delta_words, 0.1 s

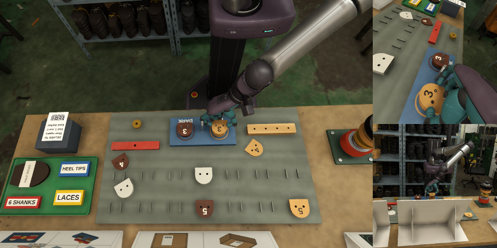R 69 707 291, 8 95 -31, -98 13 12, 30, tips 16 15 109, 16 77 108, 6 45 64, -10 43 57, -22 42 52. Base. Camera 1634, -6 92 39, 100 7 0

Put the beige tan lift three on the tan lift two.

R down 1 tipleft 1 close 15t500514496i502487495m500500500r500500500l500500500 B500500500
